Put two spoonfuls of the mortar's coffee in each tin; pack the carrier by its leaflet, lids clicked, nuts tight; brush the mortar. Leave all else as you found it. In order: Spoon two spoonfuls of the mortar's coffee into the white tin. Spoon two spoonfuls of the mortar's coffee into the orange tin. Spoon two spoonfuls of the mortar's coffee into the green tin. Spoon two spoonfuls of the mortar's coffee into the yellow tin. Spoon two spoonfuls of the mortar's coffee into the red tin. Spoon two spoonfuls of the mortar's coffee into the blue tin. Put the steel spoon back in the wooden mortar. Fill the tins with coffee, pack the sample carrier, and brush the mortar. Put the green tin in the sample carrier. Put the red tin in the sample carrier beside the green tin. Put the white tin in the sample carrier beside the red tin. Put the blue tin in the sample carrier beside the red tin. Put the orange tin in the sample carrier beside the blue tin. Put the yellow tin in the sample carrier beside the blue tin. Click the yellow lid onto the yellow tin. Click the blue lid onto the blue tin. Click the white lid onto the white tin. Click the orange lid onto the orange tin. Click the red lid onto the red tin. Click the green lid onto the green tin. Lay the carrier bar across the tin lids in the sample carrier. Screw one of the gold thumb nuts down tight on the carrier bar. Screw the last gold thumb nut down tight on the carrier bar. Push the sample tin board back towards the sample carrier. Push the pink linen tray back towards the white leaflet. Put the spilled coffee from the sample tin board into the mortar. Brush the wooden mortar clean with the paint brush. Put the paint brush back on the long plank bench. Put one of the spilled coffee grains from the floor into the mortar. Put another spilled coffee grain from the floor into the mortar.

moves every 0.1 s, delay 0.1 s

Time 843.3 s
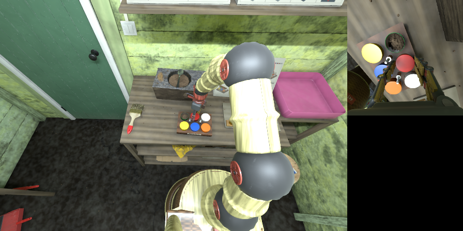C560 R541717373501600500544500590059e546562312 E502560

hold
hold
hold
R501494498
R501486498
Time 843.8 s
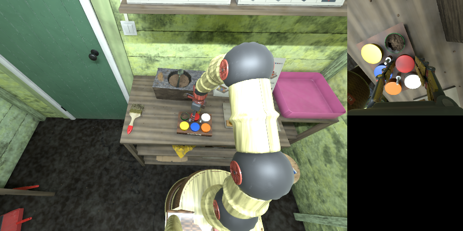C560 R541717372501600500544500590064e546562312 E502560

R501479499
R501474499
R510471500
R525469502
R542476505500501501500
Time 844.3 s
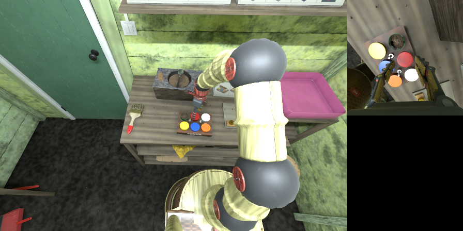C560 R544705373501600500544499590064e550554304 E502560

R555490507
R563503508499501500500
R565506509499502499500
R564506509
R564505508501501499500
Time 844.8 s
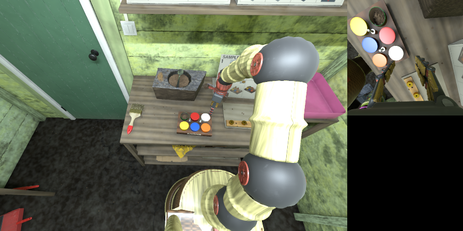C560 R575703377499600500547501588064e565557307 E502560

R564505508501501499500
R564505508500502499500
R564506508
R564506509500501498500
R564506509501501498500
